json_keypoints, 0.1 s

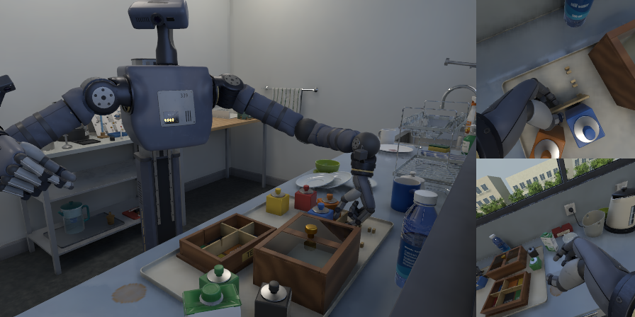R 500 -372 247, 17 80 -57, 98 -20 1, 18, tips 15 24 124, 15 70 125, 6 44 75, -10 40 66, -21 39 60. L 586 283 30, -42 -50 -76, -77 -25 59, 8, tips 15 -30 124, 15 -63 126, 6 -44 75, -10 -40 66, -21 -39 59. Base. Camera 1123 -412 431, -81 53 -26, 54 84 0
{"right": {"points": [479.3, -467.8, 315.4, 481.3, -367.8, 246.5, 518.4, -375.5, 246.8], "thumb": [14.8, 23.9, 124.1], "index": [15.5, 70.0, 125.0], "middle": [6.4, 43.6, 74.5], "ring": [-10.0, 40.0, 65.7], "little": [-21.5, 39.0, 60.0]}, "left": {"points": [636.0, 342.5, 121.6, 574.8, 279.4, 38.7, 596.5, 286.5, 22.1], "thumb": [15.1, -30.0, 124.2], "index": [15.4, -62.8, 125.6], "middle": [5.8, -43.8, 74.6], "ring": [-9.8, -40.2, 65.9], "little": [-21.5, -38.6, 59.3]}, "base": [0.0, 0.0, 0.000]}

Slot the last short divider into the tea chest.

{"right": {"points": [479.0, -468.2, 315.5, 480.9, -368.1, 246.7, 518.2, -375.9, 247.0], "thumb": [14.5, 23.6, 124.2], "index": [14.9, 69.9, 124.8], "middle": [6.4, 43.5, 74.6], "ring": [-10.0, 40.0, 65.6], "little": [-21.1, 38.3, 59.5]}, "left": {"points": [636.0, 342.4, 120.6, 574.7, 279.3, 37.7, 596.8, 286.5, 20.8], "thumb": [15.0, -30.2, 124.9], "index": [15.2, -63.5, 125.7], "middle": [5.8, -43.6, 74.5], "ring": [-9.8, -40.2, 66.1], "little": [-21.3, -38.6, 59.3]}}
